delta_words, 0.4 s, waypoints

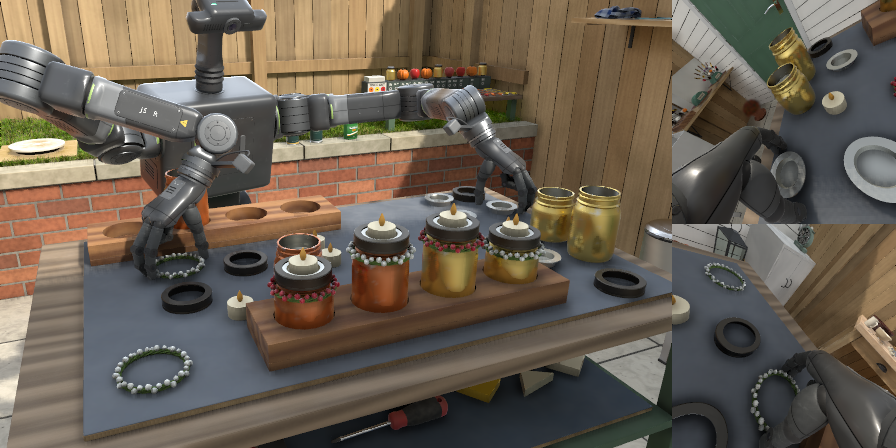R -267 406 877, -1 100 -1, -70 -1 -72, 88, tips 15 -7 124, 24 96 125, 6 96 125, -10 40 64, -21 39 58. L 353 402 1168, 1 100 -1, -82 1 57, 79, tips 15 0 124, 24 -94 126, 6 -94 125, -10 -40 66, -22 -39 60. Base. Camera 1290, 0 36 93, 100 0 0

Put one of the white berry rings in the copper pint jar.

R up 13 close 15t500504501i500497500m500498500r500501497l501500498 L right 0 open 1t500501500i500499500m500499500r500500500l500500500 B500500500
